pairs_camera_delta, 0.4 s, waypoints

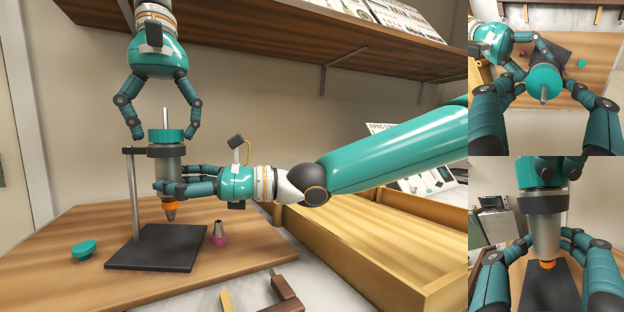R -112 45 294, -99 -1 11, 11 -14 98, 38, tips 0 -27 145, 12 28 146, -12 27 146. L -119 -43 281, 1 99 14, -96 5 -28, 63, tips 0 40 145, 12 -39 147, -12 -40 146. Base. Head -10 8. Camera 227, 0 -99 -14

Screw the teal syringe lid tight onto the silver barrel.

R: position x=+0 y=+0 z=-1 rotation rx=+0.2 ry=+0.2 rz=+0.1 grip=-14 thumb thumb_x=+0 thumb_y=+21 thumb_z=-8 index index_x=+0 index_y=-16 index_z=-4 middle middle_x=+0 middle_y=-16 middle_z=-5 | L: position x=+0 y=+1 z=-2 rotation rx=-0.5 ry=-49.8 rz=-7.0 grip=+1 thumb thumb_x=+0 thumb_y=-1 thumb_z=+0 index index_x=+0 index_y=+0 index_z=+0 middle middle_x=+0 middle_y=-1 middle_z=+0 | base forward=+0 left=+0 turn_left=+0.0 | head pan=+0.1 tilt=+0.0
